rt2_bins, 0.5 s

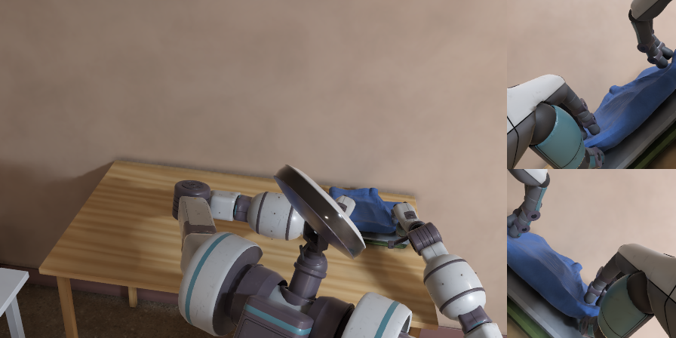R 897 -27 66, 55 21 -81, 64 51 57, 23, tips 22 35 153, 29 78 156, 6 79 155. L 819 152 66, 55 22 -81, -82 -7 -57, 24, tips 21 -34 153, 30 -77 156, 5 -80 155. Base. Camera -758 -351 1224, 75 41 -52, 51 -86 5

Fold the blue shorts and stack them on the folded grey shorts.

0 124 127 131 128 128 130 157 128 128 128 128 129 127 128 130 127 124 126 130 128 128 128 156 128 127 128 127 127 127 128 126 128 128 128 128
